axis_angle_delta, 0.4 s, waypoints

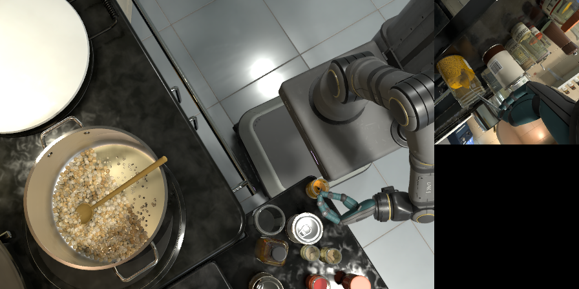R 240 209 131, 49 -87 -6, 84 49 -22, 0, tips 12 34 104, 17 44 105, 2 44 105. Camera 493 174 1209, -8 -17 -98, -90 44 0

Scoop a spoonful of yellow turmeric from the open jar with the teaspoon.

position: -0.1 1.3 -0.4; rotation: -0.55 0.36 0.75 14.6; thumb: 0.2 1.9 -0.9; index: -0.1 -1.1 -0.4; middle: 0.2 -0.8 -0.4
